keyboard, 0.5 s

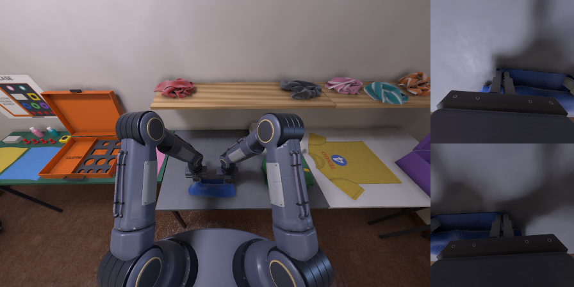R 63 757 389, -1 100 0, 100 1 1, 4. L -97 757 392, 1 100 0, 100 -1 0, 6. Base. Head 0 48. Camera 773, 0 74 67, 100 0 0

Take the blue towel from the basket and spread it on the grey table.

R> a1 r11 w8 i2 e1 x4 L> a2 r8 w7 i2 x5
